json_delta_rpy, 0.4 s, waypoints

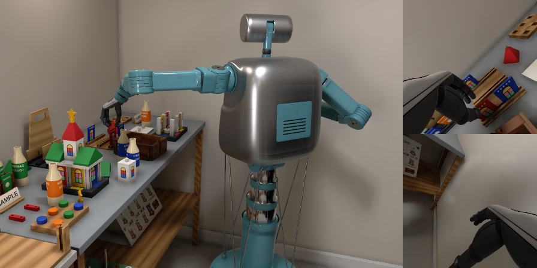R 249 -350 0, -9 0 -100, 100 0 -9, 96, tips 15 -12 123, 21 106 124, 4 106 125. L 463 546 116, -2 -3 -100, -73 -68 3, 22, tips 15 -28 124, 22 -65 126, 4 -65 126. Base. Camera -1279 1075 664, 82 -48 -31, -49 -87 4

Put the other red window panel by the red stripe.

{"right": {"position": {"x": 0.0, "y": 0.0, "z": 0.1}}, "left": {"position": {"x": -0.4, "y": 0.2, "z": -34.9}, "rotation": {"roll": -0.4, "pitch": 0.6, "yaw": 0.5}, "thumb": {"thumb_x": 0.0, "thumb_y": 0.2, "thumb_z": 0.0}, "index": {"index_x": 0.0, "index_y": -0.1, "index_z": 0.0}}, "base": {"forward": 0.1, "left": 0.1, "turn_left": 0.0}}
